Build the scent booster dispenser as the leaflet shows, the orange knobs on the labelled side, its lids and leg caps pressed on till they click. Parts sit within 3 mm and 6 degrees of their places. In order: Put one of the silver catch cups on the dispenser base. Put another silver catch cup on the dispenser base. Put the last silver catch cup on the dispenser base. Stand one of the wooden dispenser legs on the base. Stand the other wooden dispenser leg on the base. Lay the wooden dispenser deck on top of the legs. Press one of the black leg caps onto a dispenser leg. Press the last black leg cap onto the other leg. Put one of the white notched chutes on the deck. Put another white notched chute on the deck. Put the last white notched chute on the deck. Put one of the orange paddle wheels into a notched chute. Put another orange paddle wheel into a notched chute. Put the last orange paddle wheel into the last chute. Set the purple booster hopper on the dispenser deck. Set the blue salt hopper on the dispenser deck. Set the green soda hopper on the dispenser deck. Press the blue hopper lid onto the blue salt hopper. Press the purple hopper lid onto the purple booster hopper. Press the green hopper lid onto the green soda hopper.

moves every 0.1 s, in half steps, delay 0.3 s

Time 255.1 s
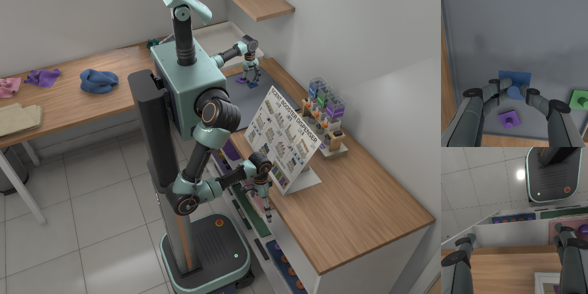C545 R521819481505599490469511594126t500425646i512574647m488574647e449760449 L525805680506600498410504456011t500516645i512488646m488486646e454754638

L604444454492492493500
L605438457494496494500t500485494m500513495
L604432454494498494500i500511496
L596428452496500494500
L593424448499502496500t500485493i500511495
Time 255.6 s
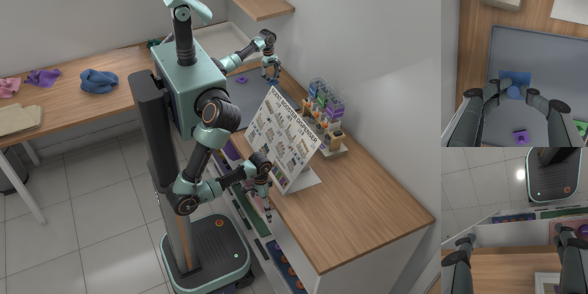C545 R522819481505599490469511594126t500425646i512574647m488574647e449760449 L552791664513599492414507449011t500515645i512488646m488486647e474752630

L589418443501504498500t500484493m500514494
L582416438501506498500
L573414433503508499500
L564416429504510499500
L556414420508510503500
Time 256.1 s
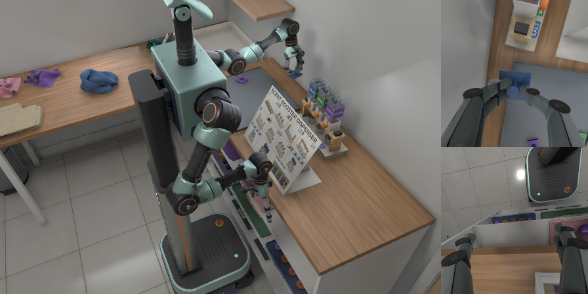C545 R522819481505599490469511594126t500425646i512574647m488574647e448760449 L577771651516598489414508450011t500515645i512488646m488486647e498736623

L549414411509510505500
L536426398510512508500
L523442389511514510500
L507468396512512513500
L498490416510508512500
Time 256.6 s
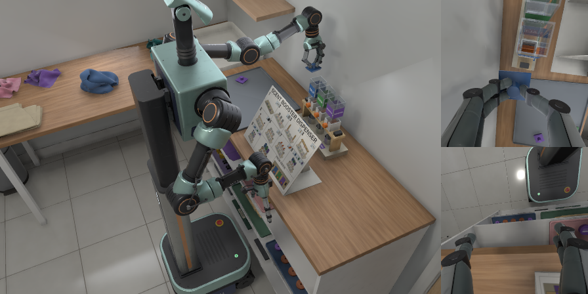C545 R522819481505599490469511594126t500425646i512574647m488574647e448760449 L594749630513599493409509458011t500515645i512488646m488486646e513716611

L493510449505506510500
L494520481
L496516501
hold
hold
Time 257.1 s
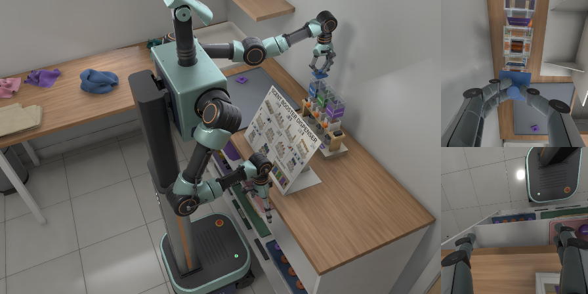C545 R522819480505599490469511595126t500425646i512574647m488574647e449760449 L595746609502600501406502467011t500515645i512488646m488486646e518708596

hold
hold
hold
L497498503
L496498505
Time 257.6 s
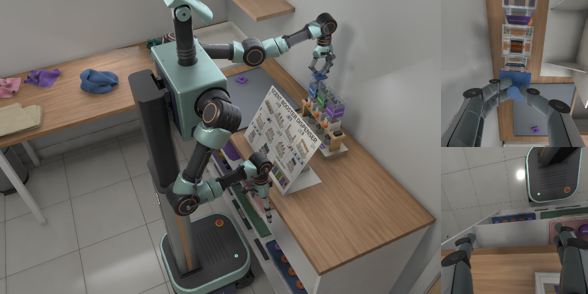C545 R522819481505599490469511595126t500425646i512574647m488574647e449760449 L595747609502600500406502467011t500515645i512488646m488486646e518709596

hold
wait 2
L496500501
L496506501503500499500
L496508501
L496510499503500499500
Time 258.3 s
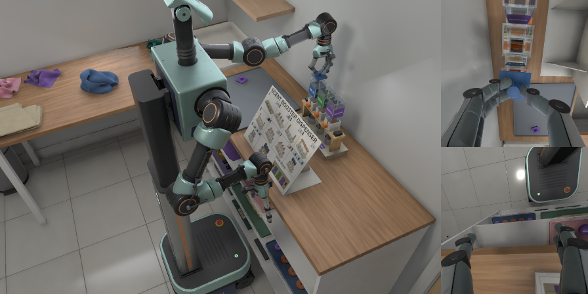C545 R522819481505599490469511595126t500425646i512574647m488574647e449760449 L595747610502600500406502467011t500515645i512488646m488486646e518709597

L496510499
L496510499
L496508499
L496508501
L496508501
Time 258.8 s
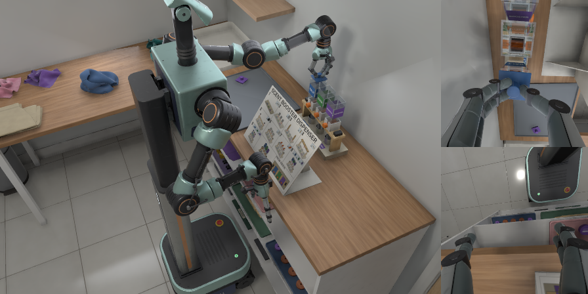C545 R522819481505599490469511594126t500425646i512574647m488574647e449760449 L595750610503600502406503467011t500515645i512488646m488486646e517712596

L496510501
L496508501
hold
hold
hold
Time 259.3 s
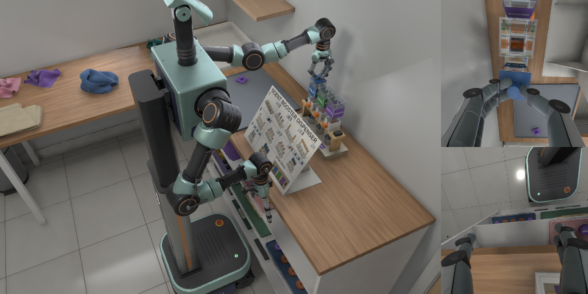C545 R522819481505599490469511595126t500425646i512574647m488574647e449760449 L595753610503600502406503467011t500515645i512488646m488486646e517714596

L497504501
L497510501
L497514501
L496518501
L497522501
L497524501
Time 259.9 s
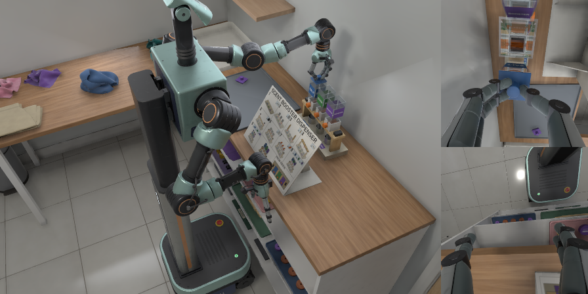C545 R521819481505599490469511595126t500425646i512574647m488574647e449760449 L595753610503600502406504467011t500515645i512488646m488486646e517714596

L497526503
hold
hold
L497514501500500500500
L496502501t500489496i500510497m500511497
L496498501t500496499i500503499m500504499
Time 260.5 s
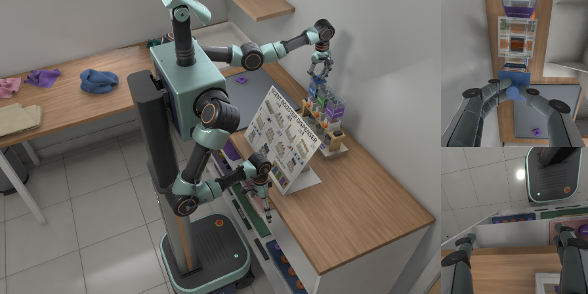C545 R521819480505599490469511595126t500425646i512574647m488574647e449760449 L595753609504600502406504467011t500514644i512487646m488485646e517714596

L496498501t500501500i500499500m500499500
L494498498t500502500i500498500m500498500
Lt500503500i500497500m500497500
Lt500503500i500497500m500497500
Li500497500m500497500
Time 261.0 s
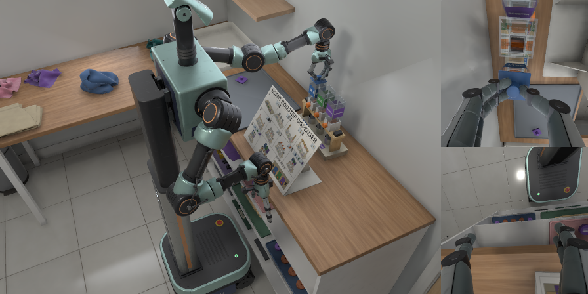C545 R522819481505599490469511595126t500425646i512574647m488574647e449760449 L595753610504600502406504467013t500515645i512486646m488485647e517715595

hold
L497494501t500502500
L496478505501500498500
L494466517502502494500t500501500i500498500
L492488552503504486500
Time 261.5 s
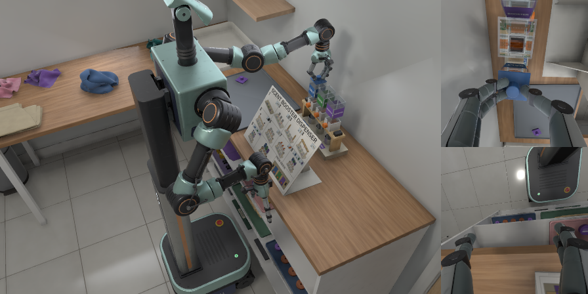C545 R522819481505599490469511594126t500425646i512574647m488574647e449760449 L595753609504600502406504467019t500518644i512483646m488481647e517715595

L488520591506506479500t500505501i500494500m500496500
L476540615509508476500m500495500
L461546622513510477500t500505501
L445550612514514484500
L433552604514516490500i500499500
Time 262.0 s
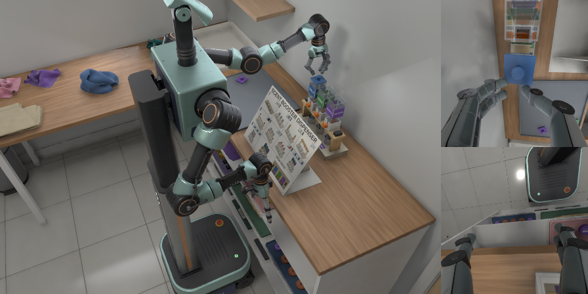C545 R522819480505599490469511595126t500425646i512574647m488574647e449760449 L594751620513599505406514470023t500520645i512480646m488480647e514721599

L421556595512520496500
L415558584508522501500
L406560579506526506500
L403558574505528510500
L402562573505532510500
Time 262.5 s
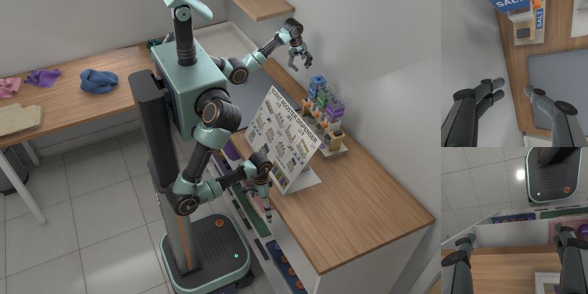C545 R522819481505599490469511595126t500425646i512574647m488574647e449760449 L580765649527595513405529485032t500525646i512476646m488475647e498743613

L405562568505532510500
L407564571505534510500
L408566573505534510500
L411566576505532510500
L413562577506530508500
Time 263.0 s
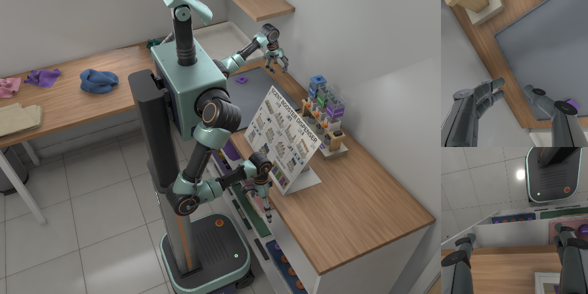C545 R521819481505599490469511594126t500425646i512574647m488574647e449760449 L555781669523597511403522512032t500525646i512476647m488475647e475753628

L409558582507530509500
L408550586507530509500
L409536587506530506500
L410528591508530507500
L422520582508528507500
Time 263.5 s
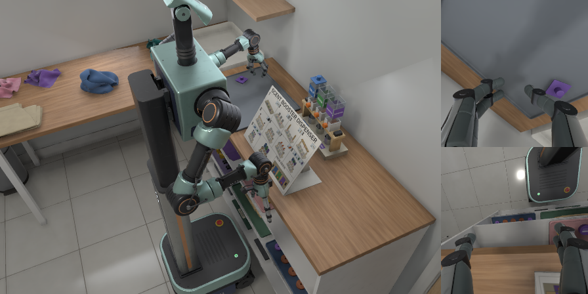C545 R522819481505599490469511594126t500425646i512574647m488574647e449760449 L530799690517598509410512542032t500525646i512476647m488475647e455752640

L443516565507522505500
L469518538504512501500
L492522512502504501500
L503514499
hold
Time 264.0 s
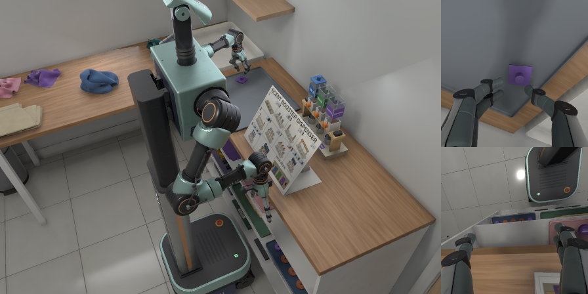C545 R521819481505599490469511594126t500425646i512574647m488574647e449760449 L509807712514598511423504563032t500525646i512476647m488475647e446745648

L499496497
hold
hold
L499498497
L501498496
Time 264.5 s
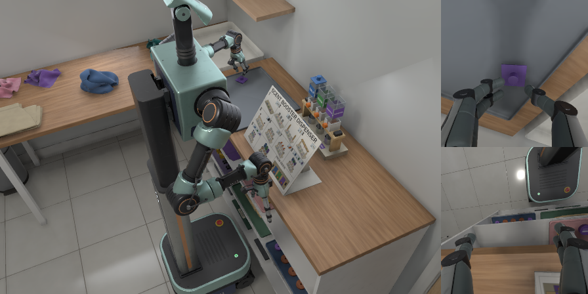C545 R522819481505599490469511594126t500425646i512574647m488574647e449760449 L509810714514598511424503565032t500525646i512476647m488475647e447745648

L502498494
hold
hold
hold
L498506499
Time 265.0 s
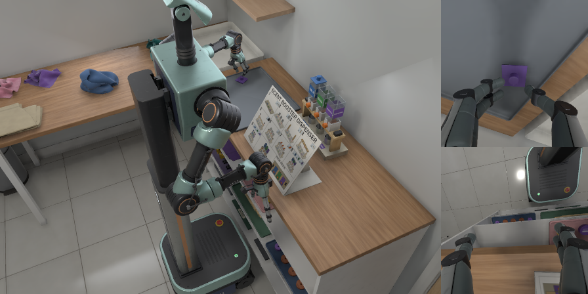C545 R522819481505599490469511594126t500425646i512574647m488574647e449760449 L509811713514598511424503565032t500525646i512476647m488475647e447745648

L500518500
L503526499
L504528501
L502524501
L502518501t500495500i500504500m500505500
L501514498i500505500m500506500
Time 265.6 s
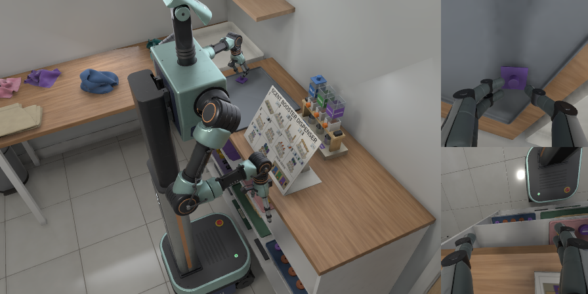C545 R521819481505599490469511594126t500425646i512574647m488574647e449760449 L509814714514598511424504565032t500525646i512476647m488475647e449746647

L500508500t500495500
L500502500t500495500i500505500m500506500
Lt500495500i500505500m500506500
L499498497t500495500i500505500m500506500
Lt500495500i500505500m500506500
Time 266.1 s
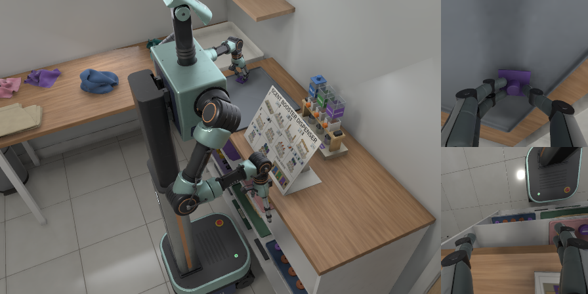C545 R521819481505599490469511594126t500425646i512574647m488574647e449760449 L510820714514598511424503565024t500521646i512480647m488480647e453746647

Lt500499500i500505500m500501500
Lt500495498i500503499m500504498
Lt500489495i500507497m500509496
Lt500484493i500510496m500512495
L501494498t500487495i500508497m500509497
L504480495i500509497m500510497
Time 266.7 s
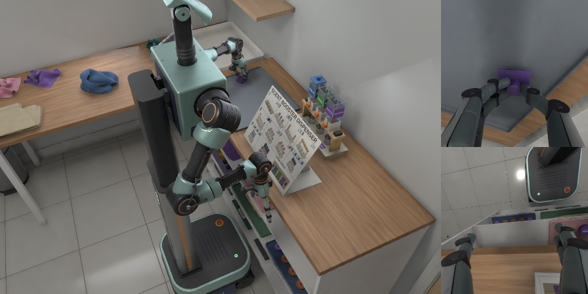C545 R521819481505599490469511594126t500425646i512574647m488574647e449760449 L510820714514598511424503565014t500516646i512485647m488486647e453746647

L515464488500502500500t500488495m500510496
L544462471496504499500i500510496m500511496
L576470455494508498500t500487495
L599472442494512498500t500487494
L606470436494512498500t500486494
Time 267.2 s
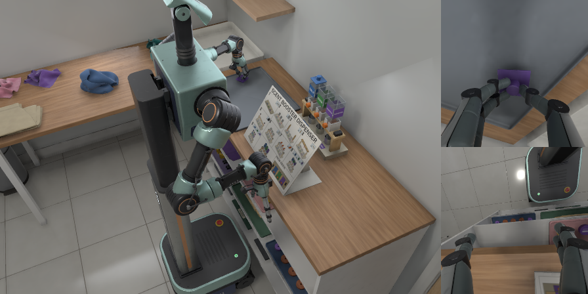C545 R521819481505599490469511594126t500425646i512574647m488574647e449760449 L511817714514598511424503565012t500515645i512485647m488486647e453746647

L603462433494512498500
L600456429495514496500i500511496m500512496
L595450430497514497500
L591446429497514497500t500485493m500512495
L590442428497514497500i500512495
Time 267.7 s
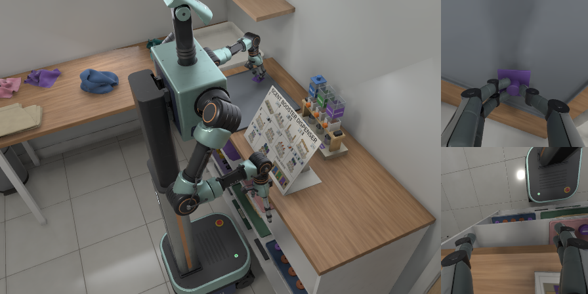C545 R522819481505599490469511594126t500425646i512574647m488574647e449760449 L536809699516599504431508572011t500515645i512485646m488486647e469745641

L586438427499514497500
L583432423501514498500m500513495
L576430425501514498500t500484493
L571426426501514498500i500513495
L568422422501514498500
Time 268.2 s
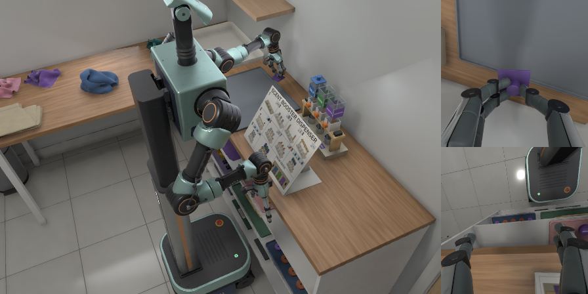C545 R522819481505599490469511594126t500425646i512574647m488574647e449760449 L561795680519598499441512580011t500514645i512485646m488487647e486740633

L564416421503514497500
L560414422503514497500
L554412421505514498500
L550410420505512498500
L542410419505512498500
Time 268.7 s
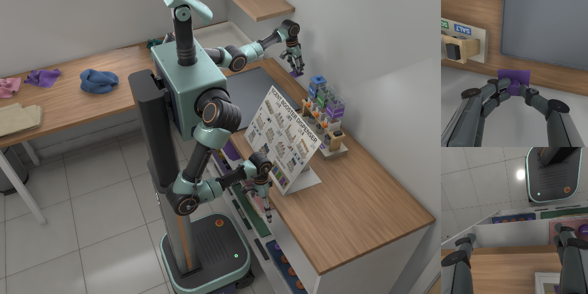C545 R522819481505599490469511594126t500425646i512574647m488574647e448760449 L581775660521598499452511587011t500514645i512486646m488487647e500732624

L540404417507512498500
L531412424507512498500
L524420432507510498500
L515434446505508498500
L508452460503506499500
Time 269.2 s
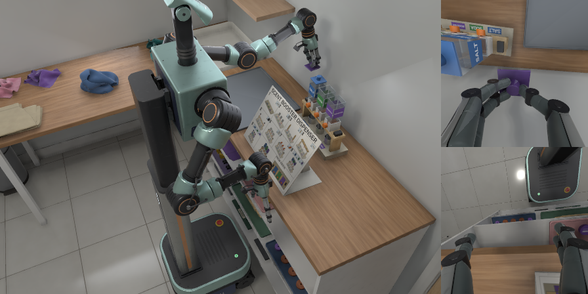C545 R522819481505599490469511594126t500425646i512574647m488574647e448760449 L594752639523597501463508593011t500514645i512486646m488487647e511721612

L501474479
hold
hold
L497498501501500498500
hold
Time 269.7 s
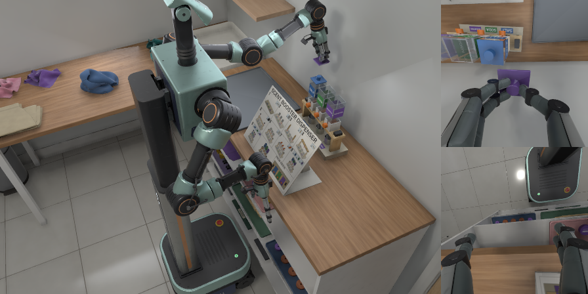C545 R522819481505599490469511595126t500425646i512574647m488574647e448760449 L599737627524597504469504595011t500514645i512486646m488487647e515714605

hold
hold
hold
hold
L495498502
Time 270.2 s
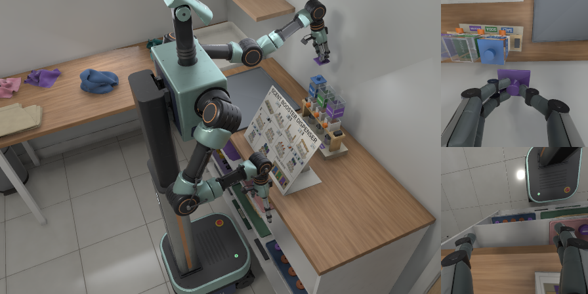C545 R522819481505599490469511595126t500425646i512574647m488574647e449760449 L599737627524597504469504595011t500514645i512486646m488487647e515714605

hold
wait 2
B499497500
B498487500
B495472500
B493458500
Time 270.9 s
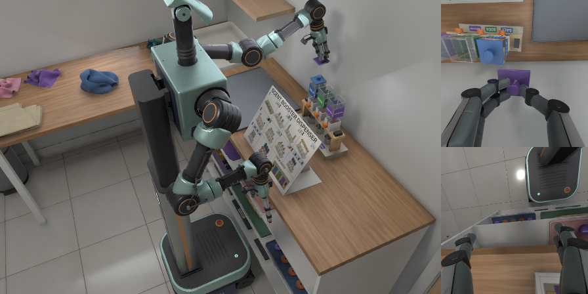C545 R522819481505599490469511594126t500425646i512574647m488574647e449760449 L599737627524597504469504595011t500514645i512486646m488487647e515714605

L503494480 B490448500
B489442500
B489440500
B490441500
B491447500
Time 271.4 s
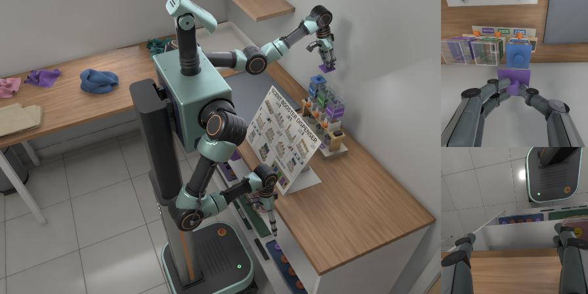C545 R526819462505599490469511594126t500425646i512574647m488574647e452759432 L603737608524597504469504595011t500514645i512486646m488487647e519714588

B492457500
B495470500
B497484500
hold
hold
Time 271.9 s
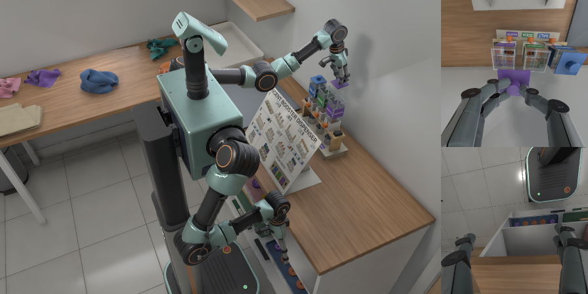C545 R533819432505599491469510595126t500425646i512574647m488574647e459760402 L610737578524597504469503595011t500514645i512486646m488487647e526714557

hold
hold
hold
hold
hold
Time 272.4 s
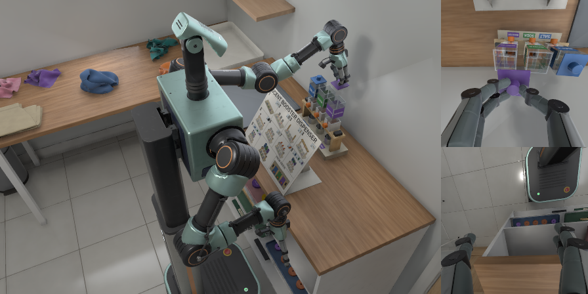C545 R533819433505599490469511594126t500425646i512574647m488574647e459760401 L609737580525597504469504595011t500514645i512486646m488487647e526714557

hold
hold
hold
L493510489499500504500
L487522476497500508500
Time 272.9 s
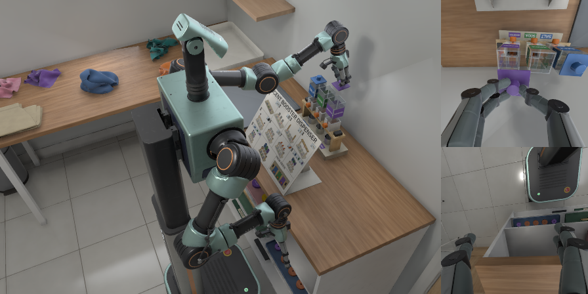C545 R533819432505599490469511594126t500425646i512574647m488574647e460760400 L610737578524597504469504595011t500514645i512486646m488487647e526714556

L485532471499500508500
L487532476499500508500
L493530485
L496522494
L498514499
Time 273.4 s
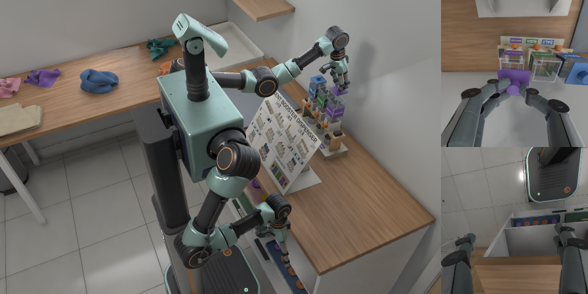C545 R533819432505599490469511594126t500425646i512574647m488574647e460760400 L608742574520598503469503595011t500514645i512486646m488487647e526717554

L497502501
hold
hold
hold
L497502501
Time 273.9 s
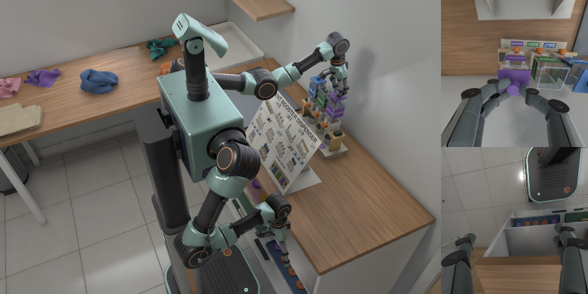C545 R533819432505599490469511594126t500425646i512574647m488574647e460760400 L608747573518598502469503595011t500514645i512486646m488487647e526719553

L498508499502500501500
L496510499
L496510499
L497508501
L497510501
L497510501
